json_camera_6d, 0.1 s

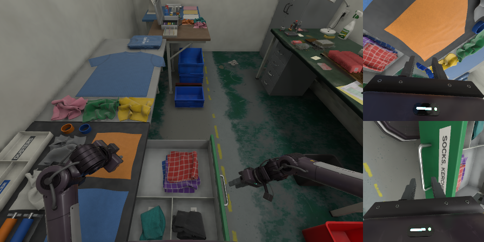R 254 304 722, -57 54 62, -82 -38 -43, 36. L -269 133 615, -8 14 99, -73 -69 4, 40. Base. Head 0 49. Camera 1481, 0 -66 -75
{"right": {"position": [0.254, 0.304, 0.722], "rotation": [-0.009, 0.751, -0.660, -0.819, -0.384, -0.426], "gripper": 0.036}, "left": {"position": [-0.269, 0.133, 0.615], "rotation": [-0.683, 0.713, -0.158, -0.727, -0.686, 0.044], "gripper": 0.040}, "base": [0.000, 0.000, 0.000], "head": [0.001, 0.849]}

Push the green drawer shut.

{"right": {"position": [0.251, 0.310, 0.727], "rotation": [-0.009, 0.751, -0.660, -0.819, -0.384, -0.426], "gripper": 0.036}, "left": {"position": [-0.269, 0.134, 0.615], "rotation": [-0.683, 0.713, -0.159, -0.726, -0.686, 0.043], "gripper": 0.040}, "base": [0.000, 0.000, 0.000], "head": [0.001, 0.849]}
